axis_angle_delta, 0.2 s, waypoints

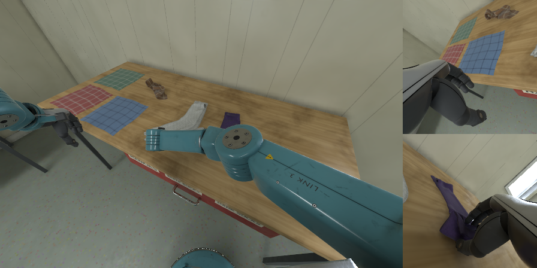R 542 -58 827, 14 -43 -89, 26 -85 45, 37, tips 16 23 123, 21 74 124, 4 76 125. L 516 380 952, 0 0 -100, -95 -30 1, 50, tips 15 -14 124, 21 -79 125, 4 -79 125. Base. Head -5 48. Camera 165 -7 1314, 67 -6 -74, -9 -100 0

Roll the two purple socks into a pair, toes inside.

right position: 0.0 0.0 -0.1; rotation: -0.93 -0.36 0.03 0.9; gripper: 1.4; thumb: 0.0 0.7 -0.2; index: -0.1 -0.7 -0.1; middle: 0.0 -0.5 -0.1
left position: 0.0 0.0 0.0; gripper: 5.0; thumb: 0.0 0.0 0.0; index: 0.0 0.0 0.0; middle: 0.0 0.0 0.0
base: 0.0 0.0 0.0
